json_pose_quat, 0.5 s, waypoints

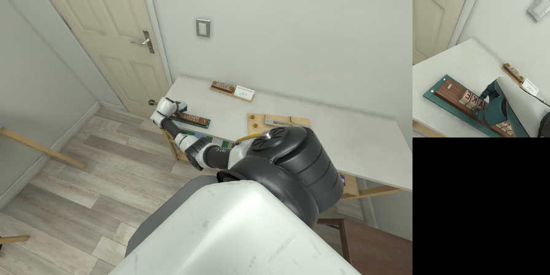R 587 -324 38, 4 -6 -100, 49 -87 7, 7, tips 15 32 125, 16 64 125, 7 45 63, -10 42 56, -22 41 51. Base. Head -43 58. Camera 45 -50 708, 38 -35 -85, -68 -73 0
{"arm": {"position": [0.587, -0.324, 0.038], "rotation": [0.033, 0.966, 0.256, 0.012], "gripper": 0.007, "thumb": [0.015, 0.032, 0.125], "index": [0.016, 0.064, 0.125], "middle": [0.007, 0.045, 0.063], "ring": [-0.010, 0.042, 0.056], "little": [-0.022, 0.041, 0.051]}, "base": [0.000, 0.000, 0.000], "head": [-0.746, 1.018]}

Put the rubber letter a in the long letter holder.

{"arm": {"position": [0.588, -0.324, 0.046], "gripper": 0.013, "thumb": [0.015, 0.027, 0.124], "index": [0.015, 0.068, 0.125], "little": [-0.021, 0.041, 0.052]}}
